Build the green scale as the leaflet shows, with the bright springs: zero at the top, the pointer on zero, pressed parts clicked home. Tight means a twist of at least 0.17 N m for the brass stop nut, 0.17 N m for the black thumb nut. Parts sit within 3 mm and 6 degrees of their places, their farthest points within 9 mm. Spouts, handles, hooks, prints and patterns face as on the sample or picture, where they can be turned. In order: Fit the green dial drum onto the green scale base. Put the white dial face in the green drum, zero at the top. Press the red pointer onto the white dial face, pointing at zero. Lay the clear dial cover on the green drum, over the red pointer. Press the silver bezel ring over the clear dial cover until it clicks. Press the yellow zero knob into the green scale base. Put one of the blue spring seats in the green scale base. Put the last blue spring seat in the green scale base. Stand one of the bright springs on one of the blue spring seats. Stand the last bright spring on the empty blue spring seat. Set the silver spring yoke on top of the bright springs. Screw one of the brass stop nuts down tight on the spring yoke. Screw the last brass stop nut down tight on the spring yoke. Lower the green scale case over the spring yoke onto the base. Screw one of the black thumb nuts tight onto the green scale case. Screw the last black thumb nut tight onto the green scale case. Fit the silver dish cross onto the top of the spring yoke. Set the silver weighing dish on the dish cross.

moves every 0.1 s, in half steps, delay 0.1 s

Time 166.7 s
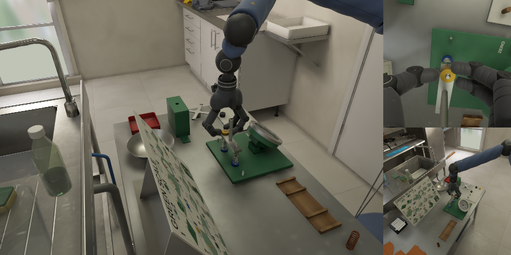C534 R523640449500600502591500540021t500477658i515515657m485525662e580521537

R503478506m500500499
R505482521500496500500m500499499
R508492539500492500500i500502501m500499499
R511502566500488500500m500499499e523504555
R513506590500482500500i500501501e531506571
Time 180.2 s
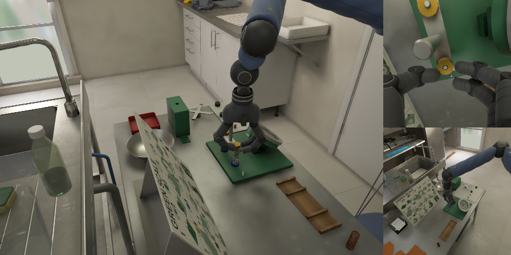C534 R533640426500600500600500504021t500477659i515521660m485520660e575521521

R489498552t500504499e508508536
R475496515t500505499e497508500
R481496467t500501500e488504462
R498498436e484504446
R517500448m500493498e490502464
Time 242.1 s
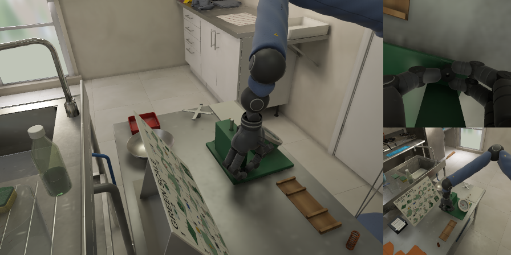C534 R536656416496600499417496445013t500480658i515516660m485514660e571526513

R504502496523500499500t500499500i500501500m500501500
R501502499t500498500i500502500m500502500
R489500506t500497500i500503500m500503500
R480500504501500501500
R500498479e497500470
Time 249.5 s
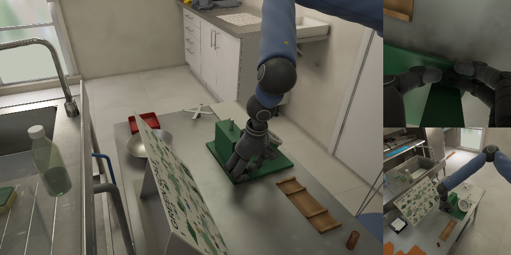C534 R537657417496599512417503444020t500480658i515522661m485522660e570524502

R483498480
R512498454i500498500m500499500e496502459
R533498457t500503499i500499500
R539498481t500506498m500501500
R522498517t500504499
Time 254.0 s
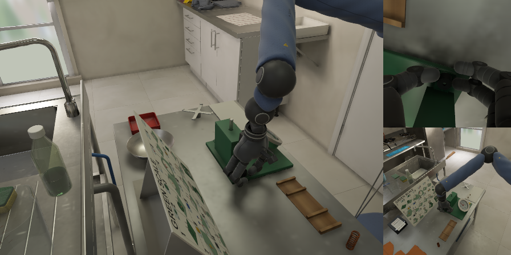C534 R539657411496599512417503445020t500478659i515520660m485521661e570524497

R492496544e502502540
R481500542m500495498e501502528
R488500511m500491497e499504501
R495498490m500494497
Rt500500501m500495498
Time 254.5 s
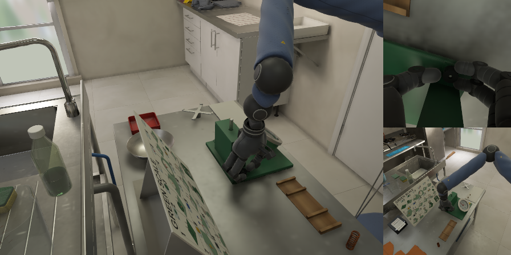C534 R537657416496599512417503444019t500479658i515520660m485520660e570524500

hold
hold
Rm500498499
R494496500
R479496505500502500500m500499499
R484496494500504500500m500501500
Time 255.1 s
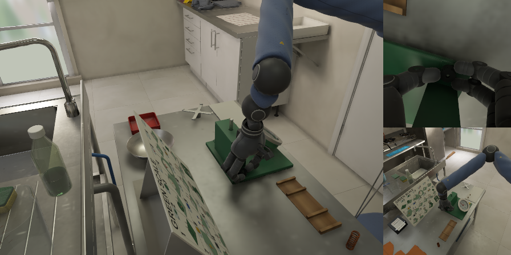C534 R535657416496599512417503445020t500477660i515520660m485518659e570524500

R510496468t500502499m500502501
R529498462t500505498m500502501
R539498481t500507497e500498492
R522498517t500504498
R492496544t500500499
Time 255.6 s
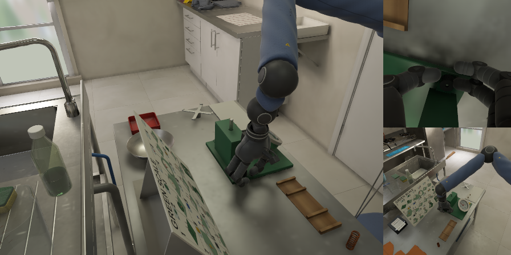C534 R539656413496599512416503446020t500480658i515520660m485524661e570523498

R474498544t500499500
R468498514m500493498
R481500485m500498499
R510498456e496504459
R530498457e498500466
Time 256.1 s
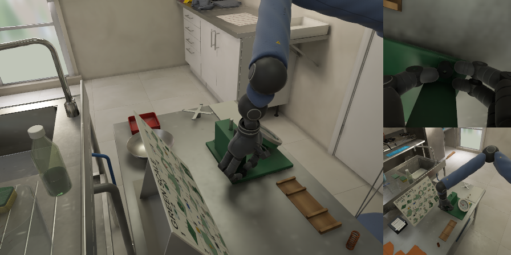C534 R535657415497599512416504446024t500474660i515520660m485519660e570524498

R539498481t500506498
R522498517
R492496544t500501500m500499500
R481498542m500495499
R489500509t500499500m500493498
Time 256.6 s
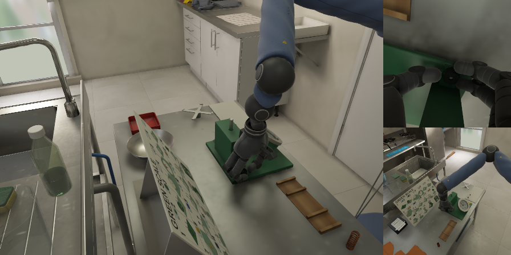C534 R537656417496599511416503445020t500479658i515522661m485522661e570524502

R494498492500492500500m500497499
R500498492501478499500m500499500e501494484
R501496499503468497500m500501500
R501496499501464496500
R501496499500472497500
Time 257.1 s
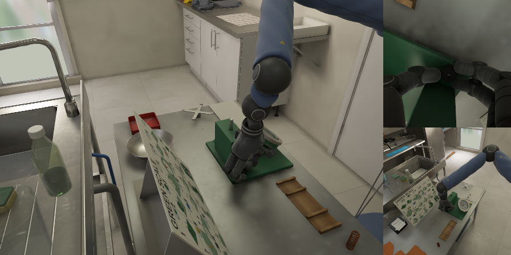C534 R536657416496599512427505431019t500478658i515520660m485520660e570523500

hold
hold
hold
R504498498501502501500t500505500i500495500m500495500
R504498498501504501500
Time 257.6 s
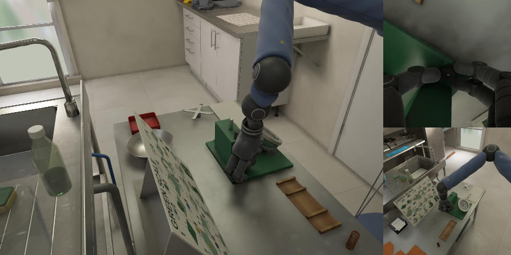C534 R536657416496599511434506425019t500478658i515520660m485520660e571522500

R501498499500504500500t500500501i500495500
R501498499500506500500t500503498i500497498m500498499
R501498499500508500500t500511494i500491495m500492496
R503498500501510501500t500518488i500486491m500487492
R503496500500518503500t500520488i500484491m500486492
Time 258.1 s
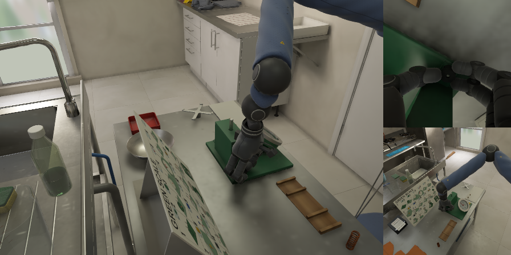C534 R536657416496599512429506430013t500481658i515517660m485516660e570523499

R501496499499526504500t500520488i500482491m500485492e499506501
R501496499499530504500
R501496499500532503500
R501496499500534503500i500483490m500484491
R501496499500532503500
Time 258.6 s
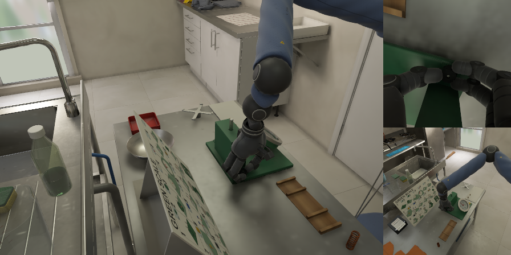C534 R536657416496599511414502449012t500482658i515517661m485517660e570524500

R501496499500524503500
R501496499501516501500
R501496499501512501500
R501496499501512501500e498502493
R503496500500500500500
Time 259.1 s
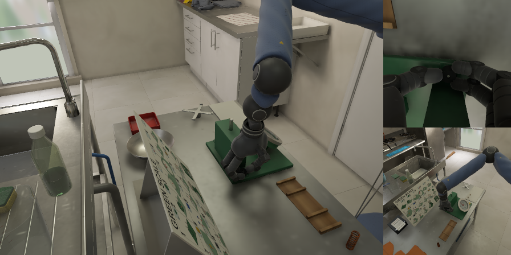C534 R536657416495599512406500466012t500482658i515516661m485517660e570526501

hold
hold
hold
hold
R501496499501512501500
R500496500501520501500
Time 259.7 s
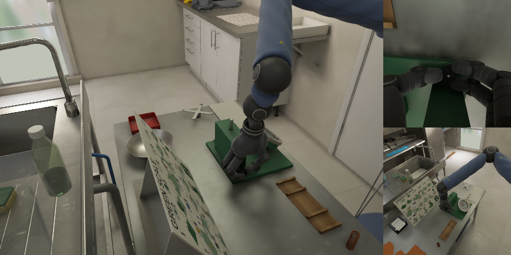C534 R536657416495599511406499467012t500482658i515516661m485517660e569526502

R501494501501516501500
hold
hold
R501496499t500514492i500486492m500487493
R501498499501500501500t500505498i500495498m500495498
Rt500499500i500501500m500501500
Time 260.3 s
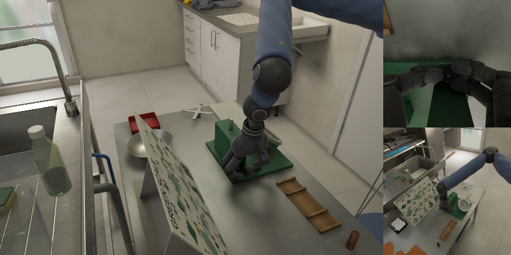C534 R536657416495599512404499473012t500482658i515516661m485517660e569527501

Rt500498500i500502500m500502500
Rt500497500i500504500m500503500
Rt500497500i500504500m500503500
R504496498500500500500t500497500m500503500
R504496498
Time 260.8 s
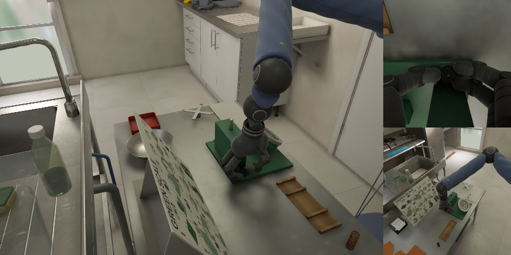C534 R536657416495599512404499473020t500478658i515520661m485521661e569527501

Rt500499500i500502500
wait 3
Ri500500499
R503496500
hold
hold
R503476500500496500500t500491500i500508500m500508499
R501454501500492500500t500485504i500516505m500516504
R503434503500488500500t500486505
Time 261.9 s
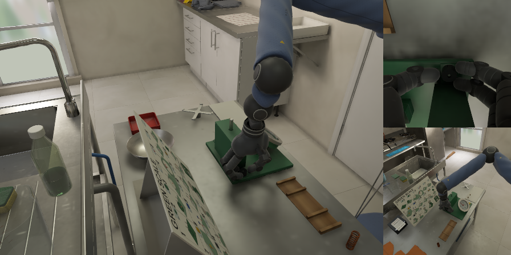C534 R536655416495599512404499471025t500476658i515523660m485523660e570526502

R503422506499482499500t500491504e518458519
R498406509499474499500e524446524
R495400517499470499500t500499500i500501500e527446530
R492400527499468499500e527450538
R488406540499466499500e531450544
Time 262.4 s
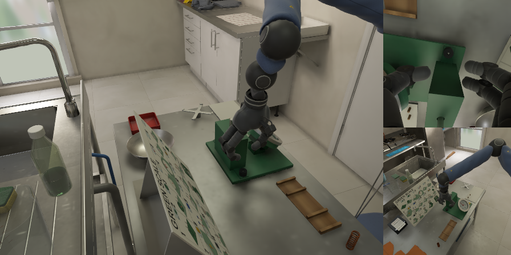C534 R535630419493599508413498450053t500461663i515538665m485537664e577509511

R484420550500464497500e540436539
R479434562500464497500e542442543
R477452568500466497500t500499501e531470555
R474470576499466499500e523492561
R472488579499464499500e519502560
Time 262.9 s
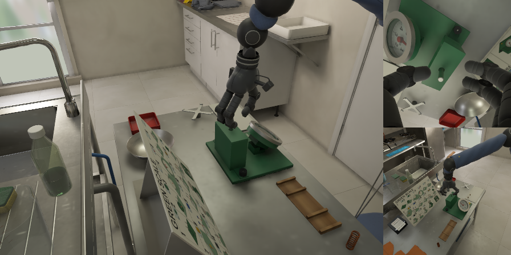C534 R530613433493600505432499426054t500461663i515538665m485537664e586498523

R472498579501464499500e512514559
R474508576501466499500e504528558
R474516574501466499500
R474522574501464499500
R474524574500464497500
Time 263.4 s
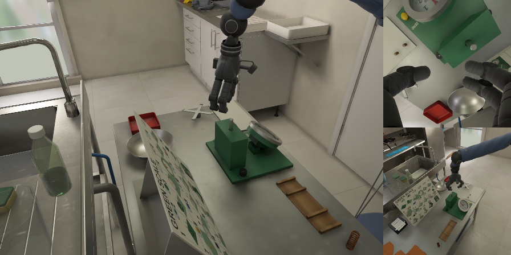C534 R522614455494600502461500408054t500461664i515538665m485537664e590501540

R475528572500466497500e508522539
R475530572501466499500e507518534
R474530574501464499500e503532538
R473532575500464500500
R472534579501466499500e499546540
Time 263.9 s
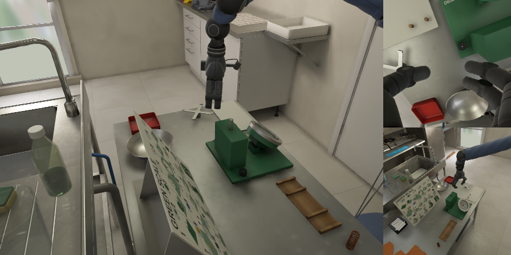C534 R513624478497600500497500400054t500461664i515538665m485537664e593509554

R472532579501466499500e496550537
R470536581503464500500
R471538587503464500500e497546530
R472534582503468500500e496550529
R474538576501472499500e495542520
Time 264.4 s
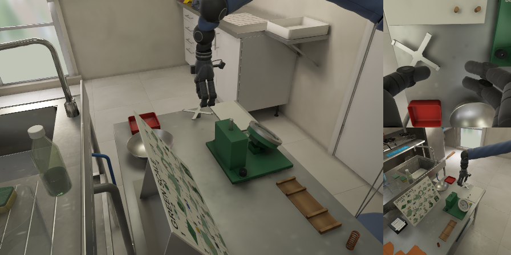C534 R506633499499600500528500404054t500461664i515538665m485537664e593518561

R478546561503476500500e493532507
R485554543503480500500e489542506
R493548520501486501500e488548508
R499540507501492501500e489538503
R501520501
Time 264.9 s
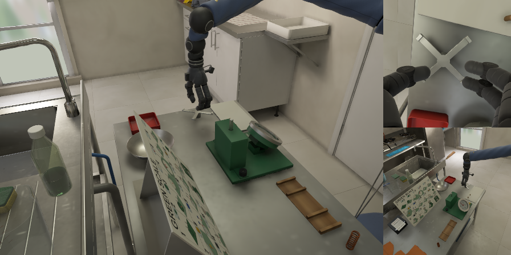C534 R500648514501600500548500412054t500461664i515538665m485537664e592530566

hold
hold
hold
R508506500
R514516499499502501500
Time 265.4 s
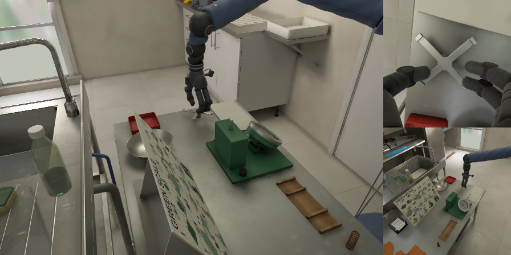C534 R500650514500600501548501412054t500461664i515538665m485537664e592531566

R511522499
R506524500
R503524497
R503522497e490524496
R503510500500500500500e491522498
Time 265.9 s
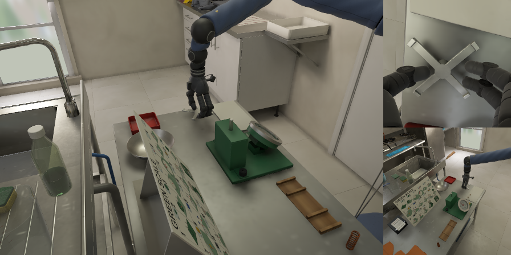C534 R501657514500600500548500412054t500461664i515538665m485537664e591536567

R503500500e494514497
hold
hold
Rt500503497i500496496m500496496
Rt500505495i500495496m500495496
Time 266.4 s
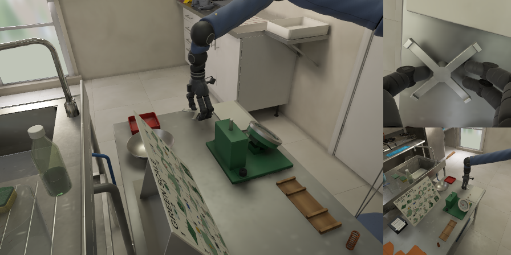C534 R502659514500600500547500412053t500461663i515537664m485537664e591537568

Ri500495496
Ri500496498m500496498
Rt500501499i500495499m500494499
Rt500501500i500495500
Rt500499501i500495500m500495500
